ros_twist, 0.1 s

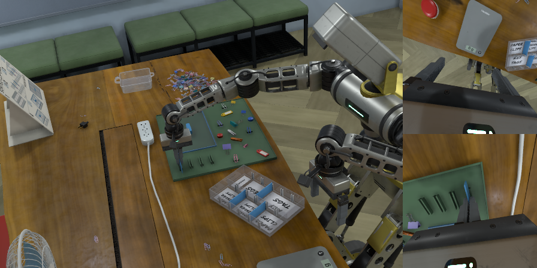R 594 -394 40, -1 0 -100, 99 -17 0, 2. L 397 282 280, 0 0 -100, 0 -100 0, 110. Base. Camera 979 1119 1238, -25 -78 -57, -92 37 -10

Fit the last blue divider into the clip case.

right_twist: {linear: {x: 0.001, y: 0.000, z: 0.105}, angular: {x: 0.00, y: 0.00, z: 0.00}}
right_gripper: {position: 0.000}
left_twist: {linear: {x: 0.000, y: 0.000, z: 0.000}, angular: {x: 0.00, y: 0.00, z: 0.00}}
left_gripper: {position: 0.110}
cmd_vel: {linear: {x: 0.000, y: 0.000}, angular: {z: 0.00}}
